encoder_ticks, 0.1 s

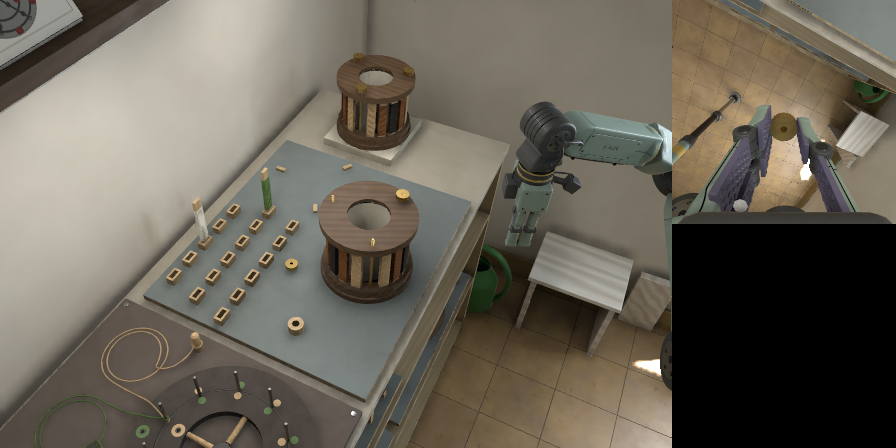R joints 48 117 -58 102 -54 112 -160, 598 83 1046, 0 0 -100, 75 -66 0, 25. Torso joints 539. Base. Camera 175 868 1916, 54 -43 -72, -63 -78 0
2594,3381,1393,3209,1435,3322,232,25,539,0,0,2048

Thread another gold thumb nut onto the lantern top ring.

2596,3379,1390,3214,1434,3319,232,19,564,0,0,2048
